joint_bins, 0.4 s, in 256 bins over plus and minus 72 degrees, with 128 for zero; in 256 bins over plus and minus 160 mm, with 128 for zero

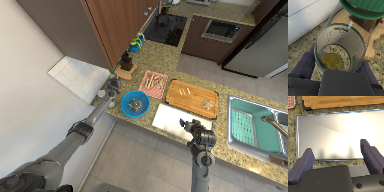R joints -14 4 -5 131 1 -87 5, 429 -231 1161, 50 0 -87, 0 -100 0, 94. L joints 24 20 -20 59 16 -35 35, 697 425 1048, 72 38 -58, 46 -89 0, 70. Torso joints 781. Base. Head 15 63. Camera 221 16 1814, 44 12 -89, 26 -97 0

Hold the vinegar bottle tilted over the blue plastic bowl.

135 142 112 132 138 123 164 146 121 134 131 158 129 105 124 179 128 128 128 128 128 128
